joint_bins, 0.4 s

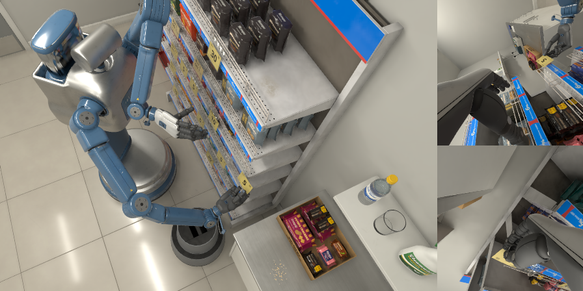R joints 58 35 -97 56 -125 -70 27, 890 -213 937, 26 31 91, 51 76 -40, 0, tips 21 58 176, 33 73 177, 9 76 177, -14 61 80, -31 59 72. L joints 152 -9 -115 127 64 -89 62, 573 -77 1252, 73 65 -20, -67 74 -5, 136, tips 21 16 175, 30 -148 177, 6 -149 178, -18 -150 173, -40 -147 146. Torso joints 345. Camera 881 -805 2550, -12 44 -89, 94 33 4

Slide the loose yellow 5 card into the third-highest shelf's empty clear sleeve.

127 130 129 134 129 130 124 1 128 128 128 128 128 128 128 128 128 128 128 128 128 128 128 128 128 128 128 128 128 128 255 128 128 128 128 128 128 128 128 128 128 128 128 128 128 128 128
